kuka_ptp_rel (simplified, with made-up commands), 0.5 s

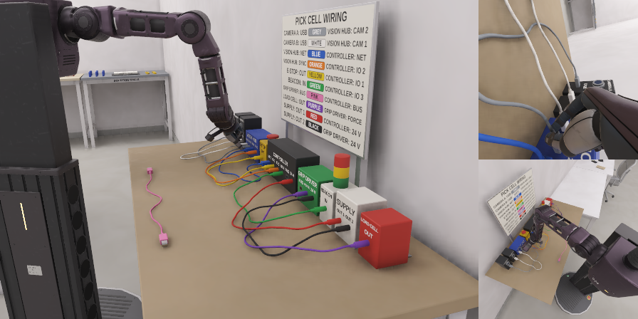R joints -6 93 -78 85 -83 -42 138, 231 -580 43, 25 -53 -81, 91 42 1, 0, tips 14 32 104, 14 48 106, 5 36 59, -8 34 52, -17 33 47. Torso joints 802. Base. Camera -1088 -789 417, 94 15 -30, 15 -99 -2

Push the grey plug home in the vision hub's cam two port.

PTP_REL {A1 0.00, A2 0.09, A3 -0.01, A4 0.27, A5 0.26, A6 -0.02, A7 -0.33}
GRIP(8.6)
SET_thumb({thumb_x -0.6, thumb_y -10.3, thumb_z 2.3})
SET_index({index_x -1.4, index_y 9.9, index_z 1.7})
SET_middle({middle_x 0.0, middle_y 0.0, middle_z 2.5})
SET_ring({ring_x 0.1, ring_y 0.0, ring_z 2.6})
SET_little({little_x -0.6, little_y 0.0, little_z 3.0})
